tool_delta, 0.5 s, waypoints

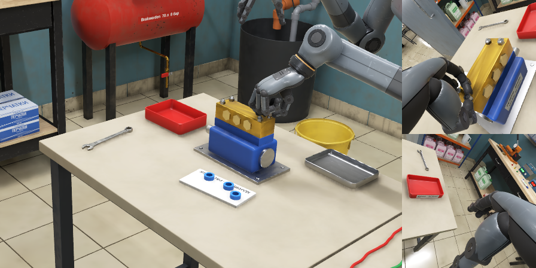R 207 525 1914, 0 100 0, -100 0 3, 96, tips 17 -13 122, 29 106 123, 6 107 125, -18 107 121. L 200 647 1482, 0 100 1, 98 0 18, 0, tips 17 -34 107, 25 -57 108, 6 -44 69, -13 -40 61. Base. Camera 787, 2 43 90, 100 -5 0

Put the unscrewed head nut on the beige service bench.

R499500500 L500500495500500500499t501495498i500506497m500500496r500499497 B500500500
